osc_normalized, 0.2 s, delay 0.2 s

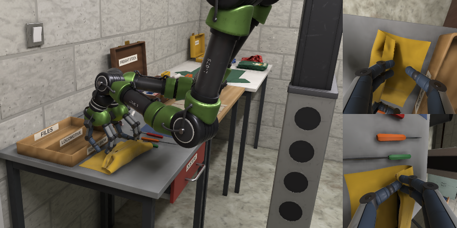R 468 -56 844, -65 -1 -76, -76 -1 65, 0, tips 0 -5 142, 12 7 144, -12 6 144. L 512 90 852, -18 -1 -98, 98 7 -18, 22, tips 0 20 145, 12 -19 147, -12 -19 146. Base. Camera -102 1063 1381, 34 -88 -33, -93 -37 5

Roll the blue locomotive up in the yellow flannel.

[0.002, 0.001, -0.002, 0.000, 0.000, 0.000, 1.00, 0.000, 0.000, 0.000, 0.000, 0.000, 0.000, 0.000, 0.000, 0.000, 0.006, 0.000, -0.002, 0.000, 0.000, 0.000, 0.63, 0.000, 0.000, 0.000, 0.000, 0.000, 0.000, 0.000, 0.000, 0.000, 0.000, 0.000, 0.000]
